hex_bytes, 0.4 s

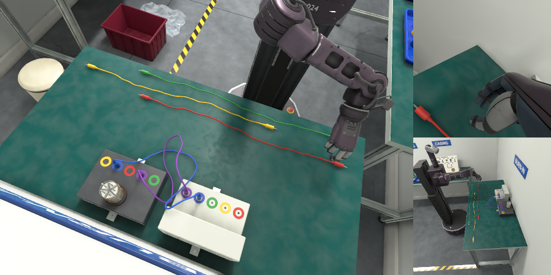R 400 603 265, 3 100 -4, -27 -3 -96, 18, tips 13 24 104, 20 54 106, 6 54 105, -8 34 55, -18 33 50. Base. Camera 713, 5 90 44, 100 -6 0

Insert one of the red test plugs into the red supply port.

906752A5281682180BC7E800800800800800800800800800800800800800800800800800800
